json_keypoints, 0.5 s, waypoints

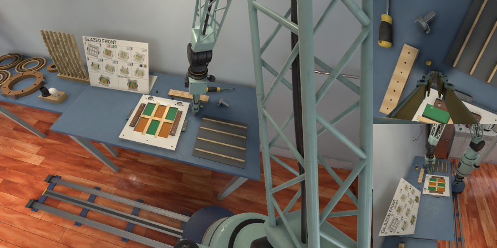R 632 316 897, 0 0 -100, -97 -26 0, 15. Base. Camera 50 227 1581, 55 13 -82, 24 -97 0
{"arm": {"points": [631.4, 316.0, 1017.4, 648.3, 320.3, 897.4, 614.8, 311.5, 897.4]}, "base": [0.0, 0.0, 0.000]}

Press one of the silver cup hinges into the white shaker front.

{"arm": {"points": [634.6, 330.0, 1063.3, 647.2, 336.3, 943.4, 622.1, 324.2, 943.3]}, "base": [0.1, -0.1, 0.000]}
